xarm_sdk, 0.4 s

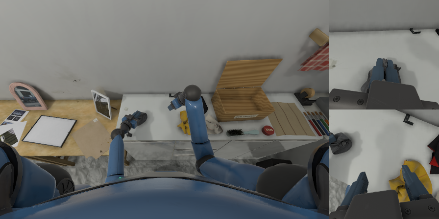R 521 -63 209, 35 24 -91, 57 -82 0, 70. L 544 188 68, 86 -35 -38, -38 -93 0, 8. Base. Head 0 58. Camera 99 0 832, 53 0 -85, 0 -100 0
right.set_servo_cartesian([520.7, -62.9, 209.1, -179.8, -25.0, 34.6])
right.set_gripper_position(634)
left.set_servo_cartesian([544.4, 187.9, 67.9, -179.6, -67.9, -22.7])
left.set_gripper_position(71)
base.move(0.0, 0.0, 0.0)
head.move(0.1, 57.9)

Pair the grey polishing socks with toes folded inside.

left.set_servo_cartesian([544.7, 182.0, 68.5, -179.7, -67.9, -19.7])
left.set_gripper_position(60)
